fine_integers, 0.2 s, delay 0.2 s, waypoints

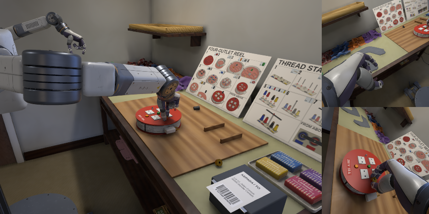R 570 -340 870, 9 11 -99, 66 74 14, 11, tips 13 34 124, 24 58 125, 7 62 126, -10 41 57, -22 41 51. L 422 360 1030, -10 -36 -93, -97 23 2, 27, tips 15 -14 124, 21 -77 125, 6 -34 76, -9 -32 67, -20 -34 61. Base. Camera 162 -966 1225, 49 78 -39, 85 -53 0
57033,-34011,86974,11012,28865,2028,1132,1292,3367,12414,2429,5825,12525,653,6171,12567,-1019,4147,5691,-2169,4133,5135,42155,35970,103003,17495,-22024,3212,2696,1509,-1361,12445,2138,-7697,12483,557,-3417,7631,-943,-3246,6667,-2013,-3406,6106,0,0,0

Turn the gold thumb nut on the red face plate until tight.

56989,-33891,86967,16823,25550,1860,0,1974,6068,11308,2129,4429,12025,593,4726,11923,-1007,4272,5568,-2112,4063,5185,42263,35919,103036,17540,-21998,3174,2767,1432,-1378,12440,2141,-7683,12482,556,-3389,7654,-893,-3186,6808,-1879,-3384,6171,-65,2,-2
